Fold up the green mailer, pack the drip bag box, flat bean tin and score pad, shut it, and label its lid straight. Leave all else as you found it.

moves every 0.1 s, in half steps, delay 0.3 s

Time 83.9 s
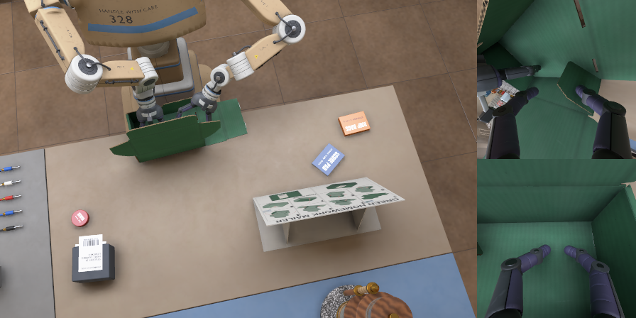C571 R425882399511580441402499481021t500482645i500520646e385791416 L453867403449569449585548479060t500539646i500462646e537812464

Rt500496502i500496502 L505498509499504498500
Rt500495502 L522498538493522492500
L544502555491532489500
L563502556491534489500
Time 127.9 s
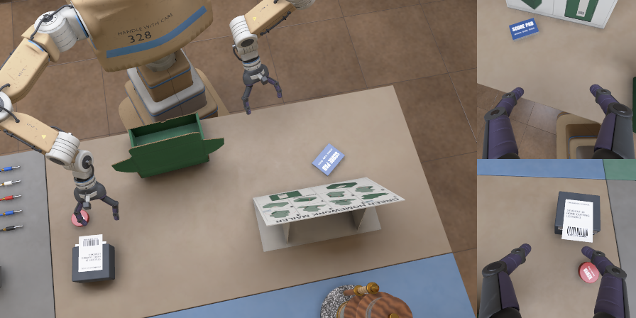C571 R389852320510582444401500483084t500450646i500550646e336770378 L522852423529582450413500450110t500564646i500437647e542761468

R417558537498540501500
R423554535498536501500e483536507
R430546531500532500500t500503500i500490500
R453530523500522500500t500501500i500500501
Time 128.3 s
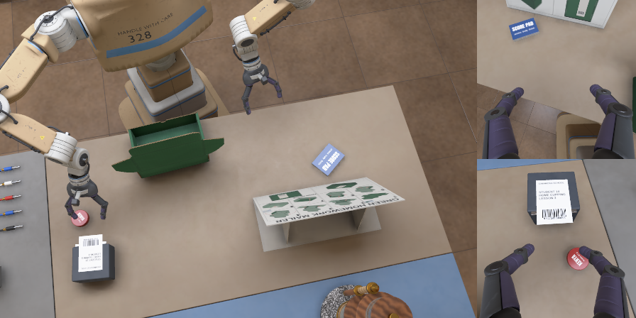C571 R375862325497582443400500505073t500455646i500545646e332774379 L522852423529582450413500450110t500564646i500437647e542761468

R477514511500512500500t500504500i500491500
R492504507t500499500i500504500
hold
hold
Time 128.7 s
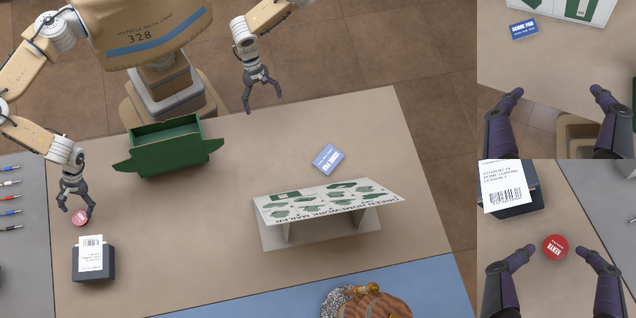C571 R362872331486582445403500525067t500457646i500540647e329780381 L522852423529582450413500450110t500564646i500437647e542761468

hold
Rt500499500
Ri500501500
R501494502
hold
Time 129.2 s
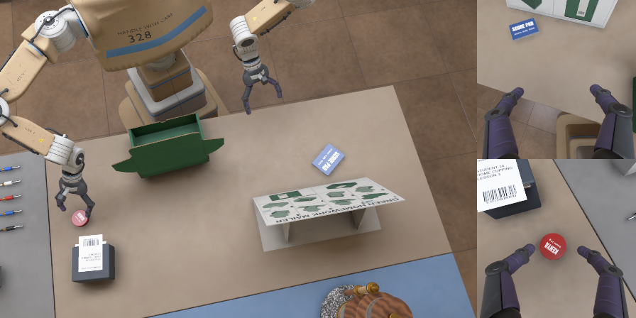C571 R361872331485582445403500526071t500456646i500543647e329780381 L522852423529582450413500450110t500564646i500437647e542761468

hold
R501496502
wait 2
R506514494498500501500
R508532486
R507536489
R504528495
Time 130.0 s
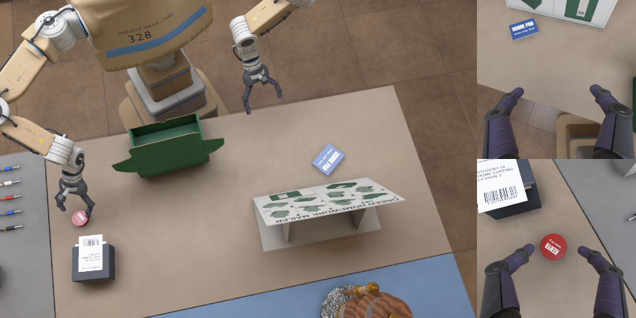C571 R362872331485582445403500526071t500456646i500544647e330781380 L522852423529582450413500450110t500564646i500437647e542761468

R499524498
R497522499
R500512500
hold
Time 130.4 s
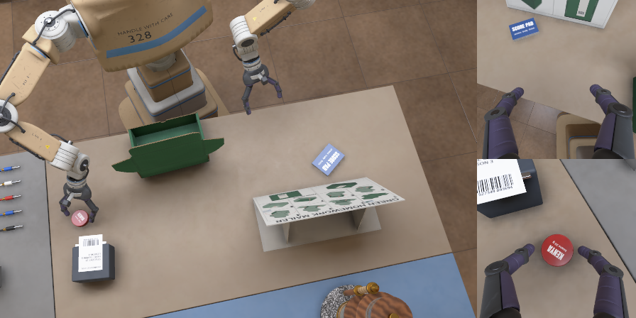C571 R363879328485582444403500526071t500455646i500544647e333784379 L522852423529582450413500450110t500564646i500437647e542761468

hold
hold
Rt500512500i500488500
Rt500504500i500494500
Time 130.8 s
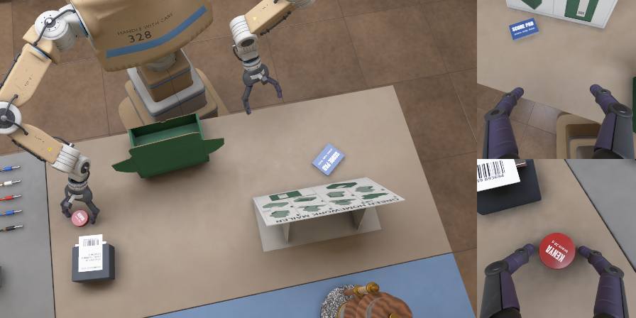C571 R363883328485582444403500526072t500456646i500544646e334785379 L522852423529582450413500450110t500564646i500437647e542761468

Rt500510499i500484499
Rt500516497i500476495
Rt500517497i500475495
Rt500518496i500477494
hold
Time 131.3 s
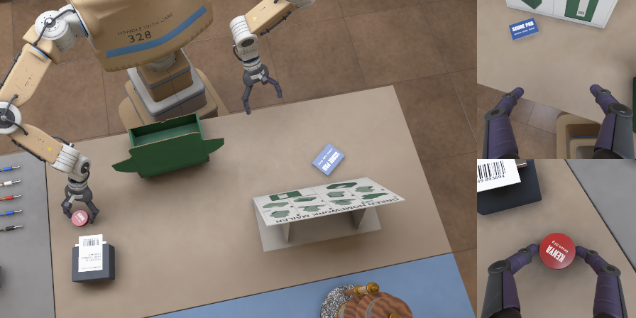C571 R363883327485582444403500526053t500464646i500533646e334785379 L522852423529582450413500450110t500564646i500437647e542761468

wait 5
R501466506
R504432511
R513408518500494500500
R523402524500484500500
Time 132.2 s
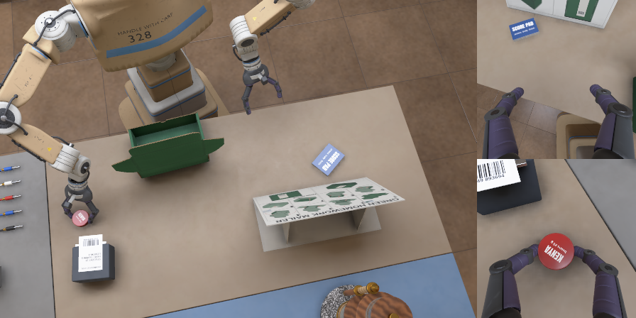C571 R362882328485582444403500526051t500465646i500533646e333784379 L522852423529582450413500450110t500564646i500437647e542761468

R537412527501470502500
R549428529501458502500
R557440530500452500500
R555450526498454501500
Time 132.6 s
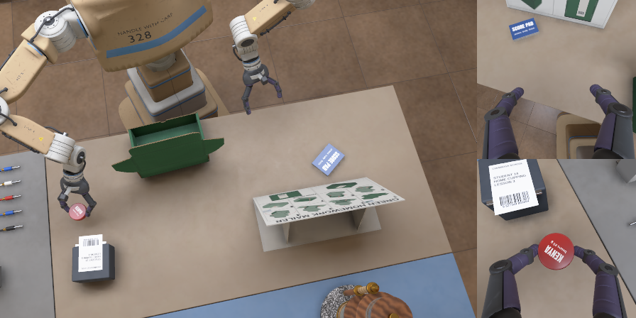C571 R366864331490582443402501517051t500465646i500533646e326777382 L522852423529582450413500450110t500564646i500437647e542761468

R535468517498470501500
R514486508
hold
hold
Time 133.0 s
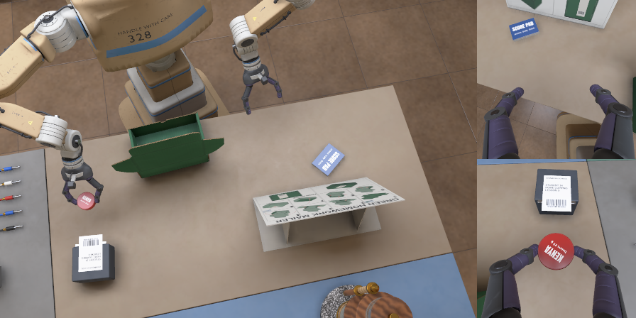C571 R377853336507582443401500488051t500465646i500533646e322775385 L522852423529582450413500450110t500564646i500437647e542761468

B500501499
B499504490
B497509473
R500496504500500500500 B496515456
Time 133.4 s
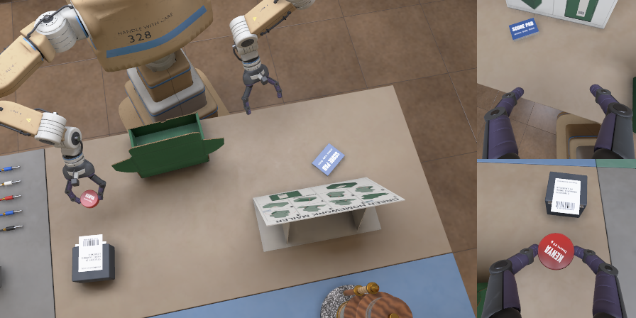C571 R378852337509581443401500483051t500465646i500533646e322775386 L522852423529582450413500450110t500564646i500437647e542761468

B495519445
B494521440
B494519443
B495516453
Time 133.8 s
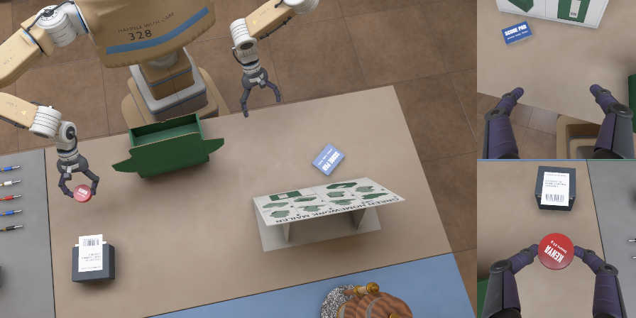C571 R370852344505582442400500491051t500465646i500533646e317775397 L520852418525582448410500457110t500564646i500437647e544761462

B497511468
B498507485
B493509497
B485519501
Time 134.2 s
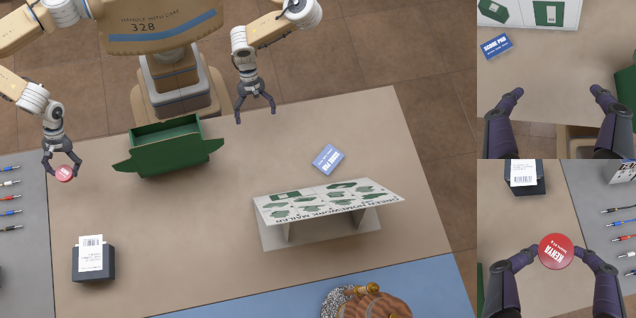C571 R354852360496582442400500507051t500465646i500533646e310775421 L514852409516582445404500472110t500564646i500437647e544761448

B479527501
B478527501
B484519501
R495502496
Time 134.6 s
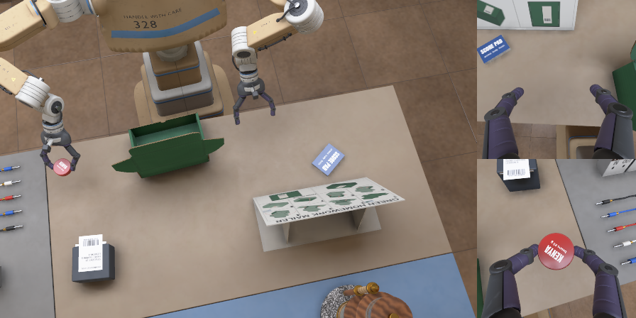C571 R354853366495582443400500509051t500465646i500533646e313775429 L515852411515582445403501475110t500564646i500437647e547761450

hold
hold
hold
hold
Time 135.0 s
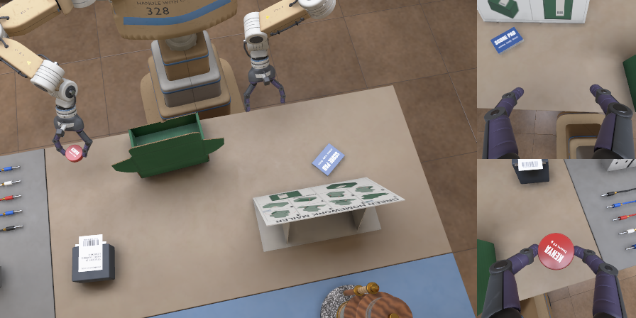C571 R362851376494581442400499509051t500465646i500533646e319775437 L523852421514582444403500474110t500564646i500437647e554761459

hold
hold
hold
hold
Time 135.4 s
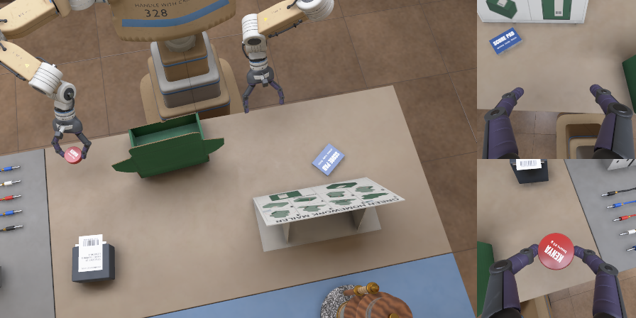C571 R361852375494582442400500509051t500465646i500533646e319775437 L522852420515582445403500474110t500564646i500437647e554761459

hold
R546498512500494500500
R591500521500490500500
R611500523500488500500
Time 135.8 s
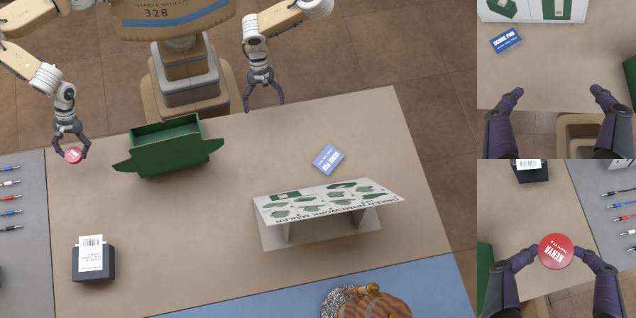C571 R361852375494582443400500509051t500465646i500533646e319775437 L522852420515582445403500474110t500564646i500437647e554761459

R611500523500488500500
R607500525500488500500e604480432
R610500526500486500500e620470435
R608500527501486502500e626466450
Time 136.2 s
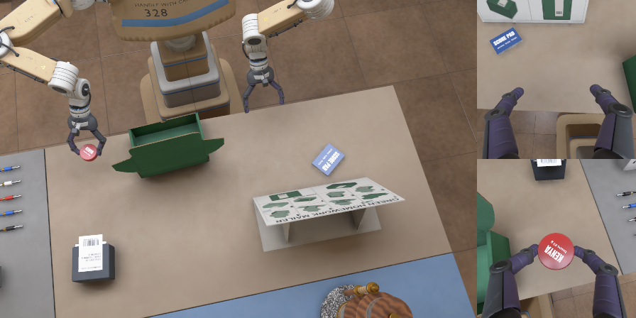C571 R377853378498582442400500503051t500465646i500533646e330773426 L523852420515582445403500474110t500564646i500437647e554761459

R610500526501488502500e627472463
R609500524502488499500e625480476
R607500525502488499500e617478490
R606500526500486500500e613486499
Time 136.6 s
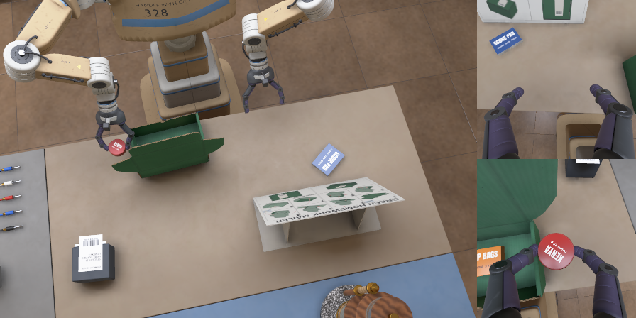C571 R400854383503582442400500493051t500465646i500533646e354768413 L523852420515582445403500474110t500564646i500437647e553760459

R607500525499486498500e600502504
R605504525501488497500e588514509
R602512524502488499500e581518513
R578536519500490500500
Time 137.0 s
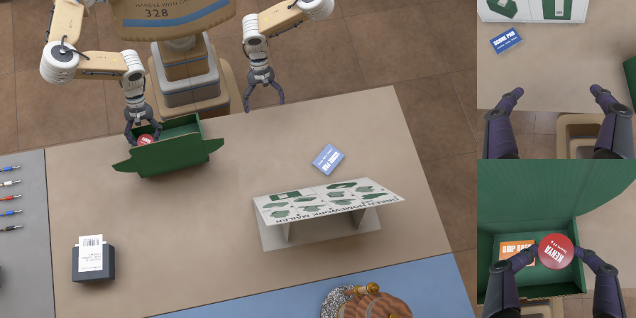C571 R423854388508582443401499484051t500465646i500533646e381763410 L523852420515582445403500474110t500564646i500437647e553760459

R549560513499492498500
R523578507e516574500
R504578502e502572499
R497562502e496558500
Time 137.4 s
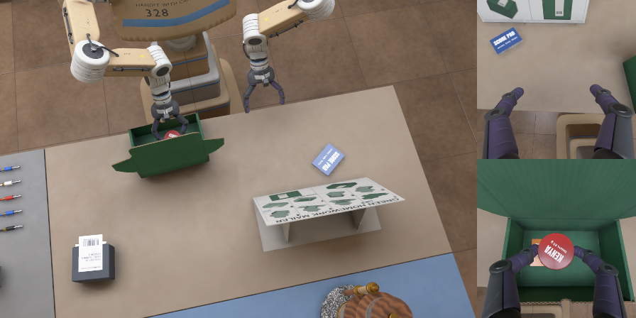C571 R444859392513582445403499477051t500465646i500533646e399768412 L523852420515582445403500474110t500564646i500437647e553760459

R495538503e497534502
R494518501
hold
R497498502
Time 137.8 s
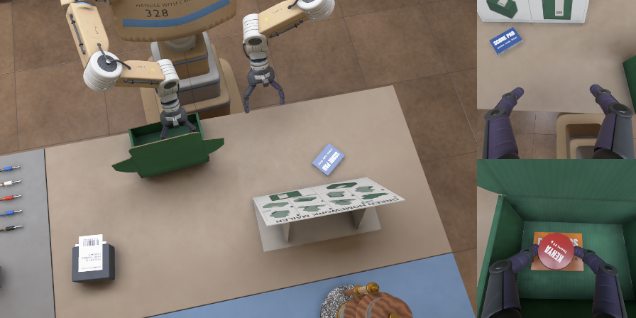C571 R448874393514582445403500475051t500465646i500533646e402781413 L523852420515582445403500474110t500564646i500437647e553761459

hold
hold
hold
R497498502
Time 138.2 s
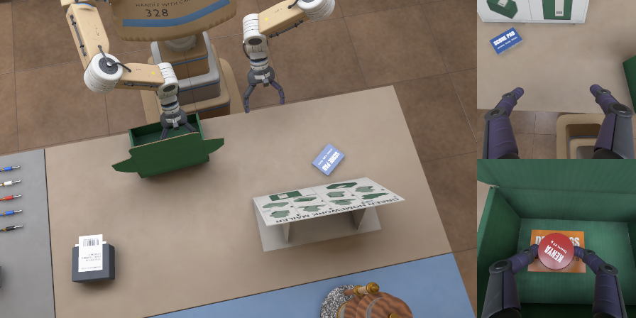C571 R448877393515582444403500475051t500465646i500533646e401783413 L523852420515582445403500474110t500564646i500437647e553761459

R495500503
hold
hold
hold
Rt500510499i500487498
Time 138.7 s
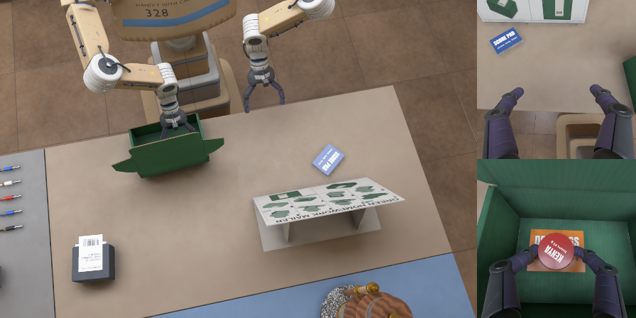C571 R447877393515582444403500475051t500465646i500533646e401783413 L523852420515582445403500474110t500564646i500437647e553761459

Rt500501500i500499500
Rt500498500i500502500
Rt500496500i500504500
Rt500493500i500508500
Rt500493500i500509500
Rt500493500i500509501
Rt500496500i500508501
Rt500501500
hold
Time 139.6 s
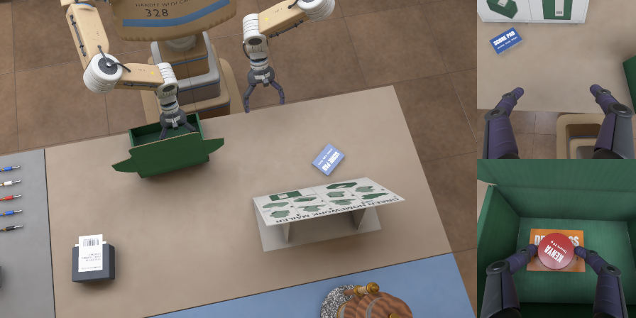C571 R447877393515582444403500475063t500458646i500538646e401783413 L523852420515582445403500474110t500564646i500437647e553761459

hold
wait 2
Ri500502500
hold
Ri500501500
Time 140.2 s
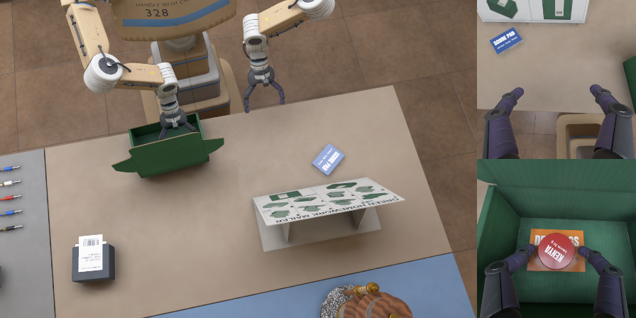C571 R447877393514582444403500475070t500457646i500544647e401783413 L523852420515582445403500474110t500564646i500437647e553761459

hold
R498484501i500500501
R498454501
R497424502i500498500
R495406503
R478408501i500498499e481422499
R447426501e461418500
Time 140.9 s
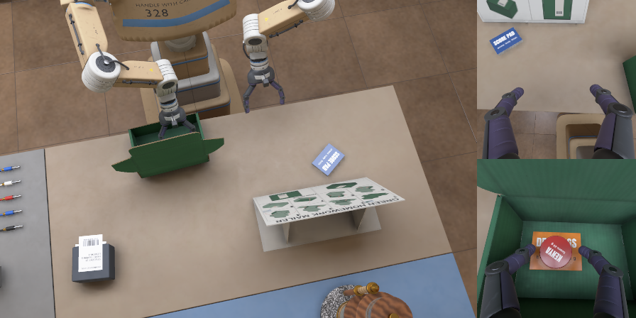C571 R447869393515582445403500474070t500457646i500544647e400777412 L523852420515582445403500474110t500564646i500437647e553761459

R418450499
R402476502
R393490502
R392496501501502502500
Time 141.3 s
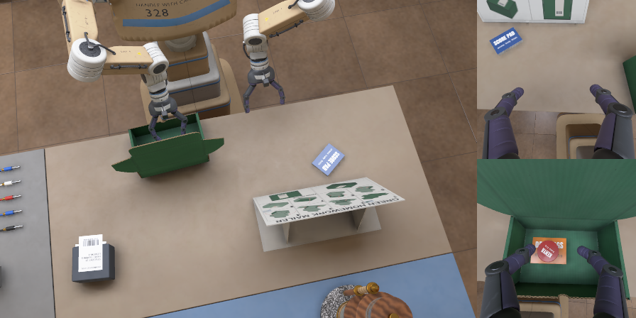C571 R440854393515582444403500474068t500457646i500542646e395764412 L523852420515582445403500474110t500564646i500437647e553761459

R416496503
R455498503
hold
hold
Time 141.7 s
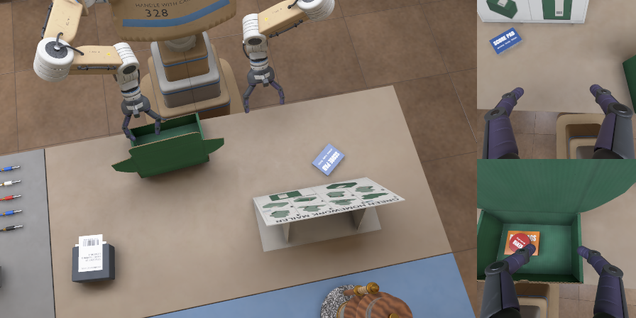C571 R417852393515582445403500475068t500457646i500542646e375761410 L523852420515582445403500474110t500564646i500437647e554761459

hold
hold
hold
B499504497
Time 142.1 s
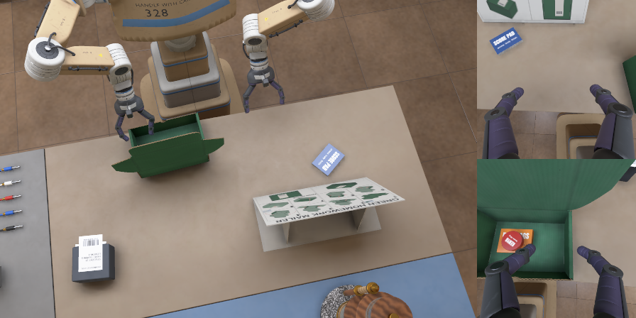C571 R415852393514582445403500475068t500457646i500542646e369761411 L523852420515582445403500474110t500564646i500437647e554761459

B499512491
B498522485
B497531479
B497539472
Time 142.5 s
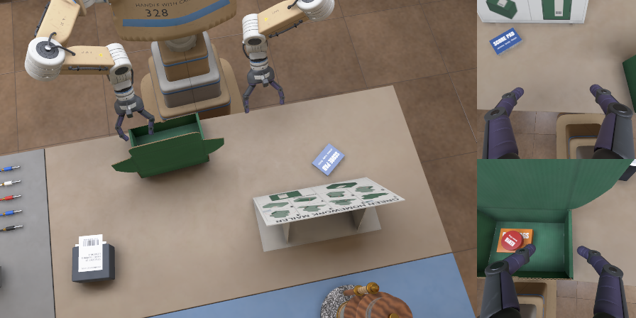C571 R414853393514582445403500476068t500457646i500542646e369761411 L523852420514582445403500475110t500564646i500437647e554761459

B496546467
B495553462
B496559458
B496564455
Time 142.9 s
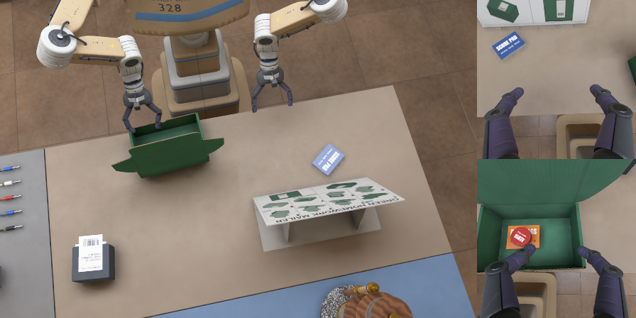C571 R421852400510582444402500483068t500457646i500542646e376761420 L531852419510582444402500482110t500564646i500437647e563761456

B495568452
B495570451
B495569451
B495568451
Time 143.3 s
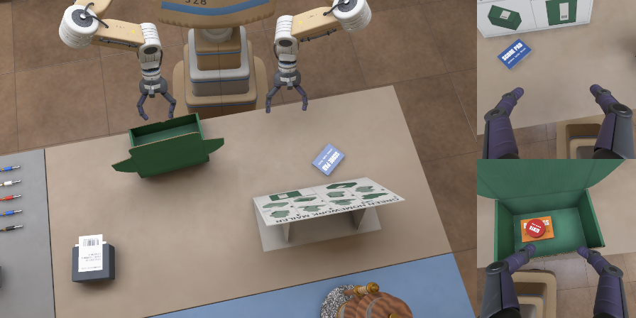C571 R432852412503582443400500495068t500457646i500542646e389761436 L544852417503582443400500495110t500564646i500437647e580761449

B495564454
B496563456
B496559459
B496551465
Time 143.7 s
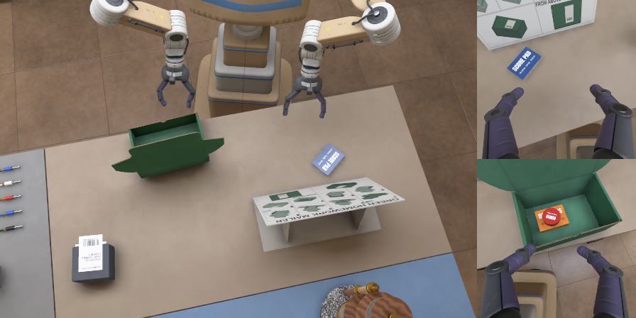C571 R447852423494582443401500510068t500457646i500542646e408761454 L558852412495582443400500509110t500564646i500437647e598761438

B496544469
B497535475
B497527480
B498518487
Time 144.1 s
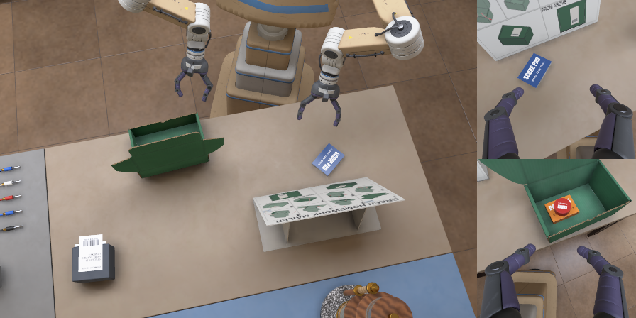C571 R462852431487582444403500523068t500457646i500542646e429761468 L571852405487582444402500522110t500564646i500437647e615761425

B499508494
hold
hold
hold
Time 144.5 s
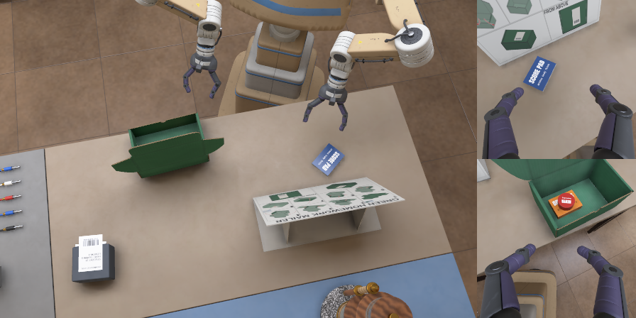C571 R467852433484582445404500527068t500457646i500542646e435761472 L574852403485582445403500526110t500564646i500437647e619761421

hold
hold
hold
hold
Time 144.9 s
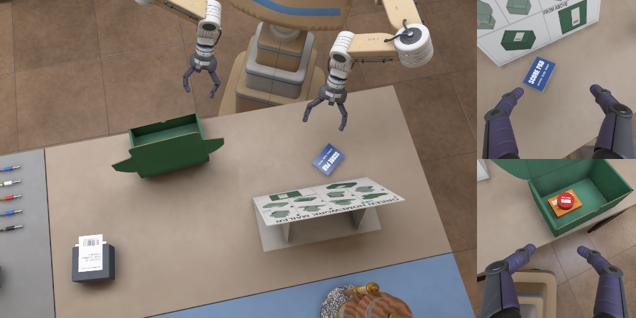C571 R466852433485582445404500527068t500457646i500542646e436761472 L574852403485582445403500526110t500564646i500437647e620761421

L514522480500516500500t500490500i500509500
L529548455502534499500t500494501i500507502
L542556441501540502500t500498500i500502500
L543556435499542503500t500500499i500504500
L540550437497542502500t500495499i500501499
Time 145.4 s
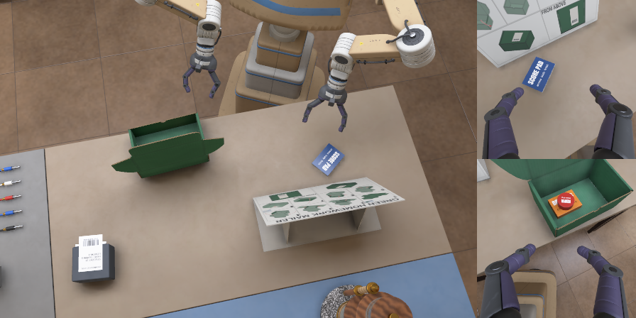C571 R466852433485582445404500527068t500457646i500542646e436761472 L574854402483582446405500530108t500562646i500438647e625764421

L533544446497538502500t500498499i500503499
L524530463498526504500t500497500i500503499
L513514483499514503500t500498501i500505501
L506504494t500483501i500525500
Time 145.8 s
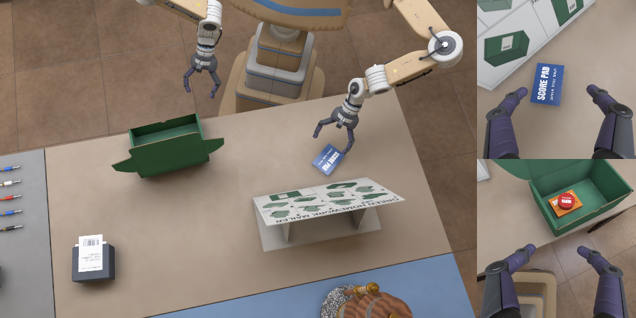C571 R466852433485582445404500527068t500457646i500542646e436761472 L583868387467583454419501559094t500556646i500445647e652778430

Lt500498500i500506500
Lt500488499i500520498
Lt500507499i500488499
hold
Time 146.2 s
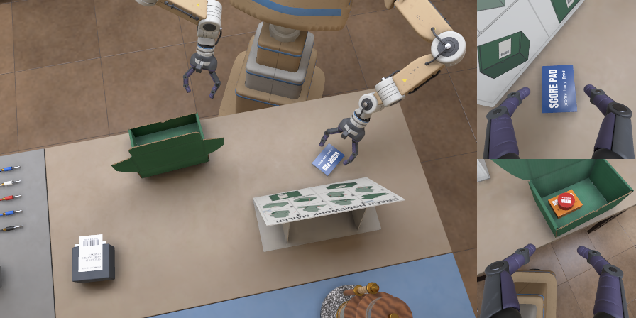C571 R466852433485582445404500527068t500457646i500542646e436761472 L586872383462582458425500567084t500551647i500451647e654780431

L499496503t500508500
hold
hold
L490516499
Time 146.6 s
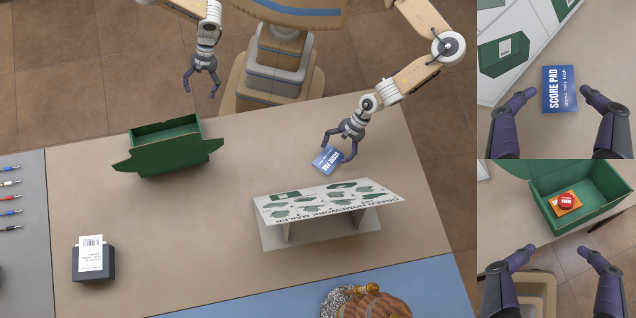C571 R466852433485582445404500527068t500457646i500542646e436761472 L586872383462582457425500566077t500549646i500455647e654780431

L483534494498498501500
L485534495
L492528498
L496526500
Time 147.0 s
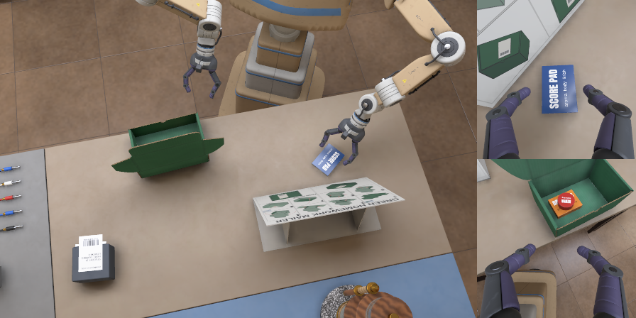C571 R466852433485582445404500527068t500457646i500542646e436761472 L585874383462582457425500566087t500552646i500449646e653781431

L498522501
L498512501e487506494
hold
hold
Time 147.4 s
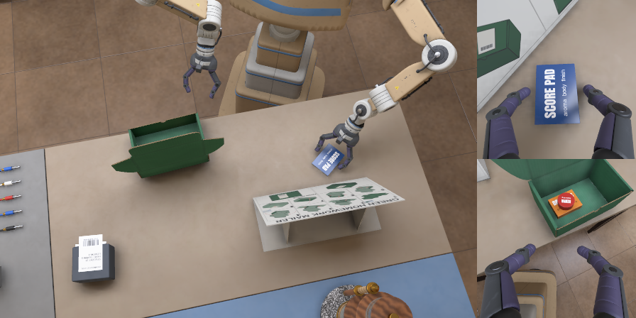C571 R466852433485582445404500527068t500457646i500542646e436761472 L583881381462582457425500566087t500552646i500448646e649786429

Lt500492500i500507501
Li500512501
hold
Lt500494500i500505500
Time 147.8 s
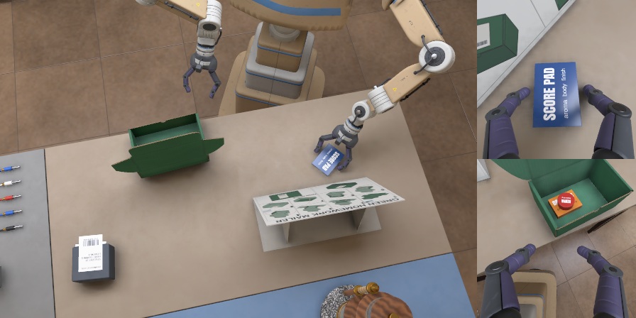C571 R466852433485582445404500527068t500457646i500542646e436761472 L583883381462582456425500566088t500552646i500448646e648786428

Lt500495500i500505500
Li500505500
Lt500505500
Lt500498500
Lt500491499i500514499
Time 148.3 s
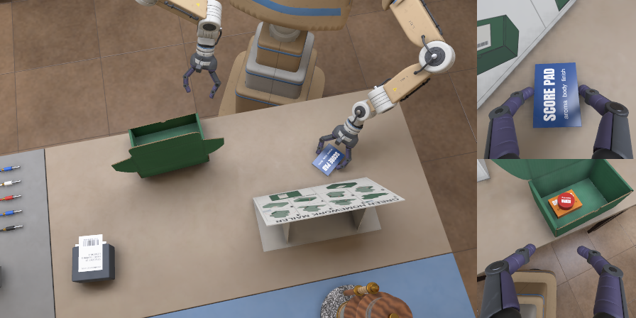C571 R466852433485582445404500527068t500457646i500542646e436761472 L583882381462581456425500566072t500543646i500454647e648786428

Lt500483498i500523497
Lt500483498i500525497
Lt500483498i500527496
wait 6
L503476505
L505448509
L508424514500498500500
L513416522500494500500
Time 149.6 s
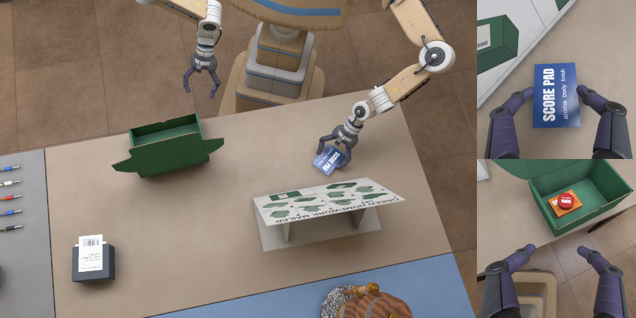C571 R466852433485582445404500527068t500457646i500542646e436761472 L583882381462582456425500566068t500541646i500457646e648786428

L518420538500484500500
L522428554502472499500
L526438568502464499500
L528448572502460499500e497474502
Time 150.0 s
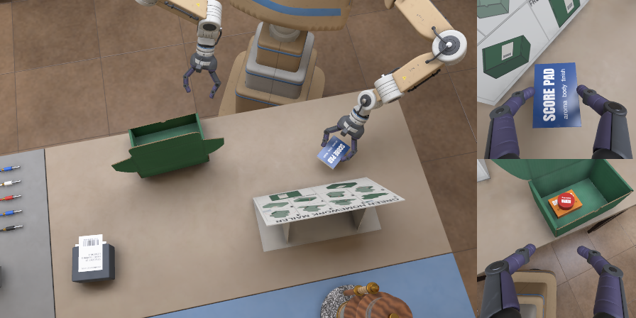C571 R466852433485582445404500527068t500457646i500542646e436761472 L585867384463581455422500563068t500541646i500457646e654779431

L528452572501460497500e468466481
L526456568499460498500e435448464
L517468541499474498500e437450467
L506484515499488498500e461474481
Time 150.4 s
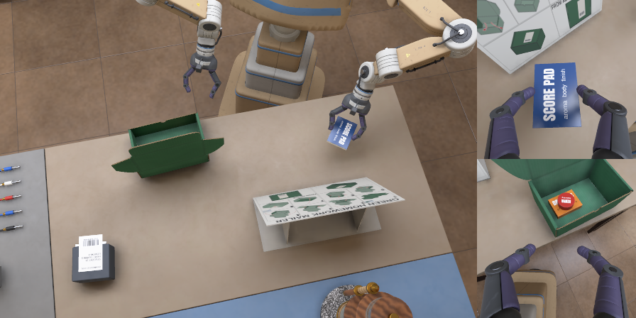C571 R466852433485582445404500527068t500457646i500542646e436761472 L591855399476582448409499541068t500541646i500457646e658772435

L502496503
hold
hold
B501495500
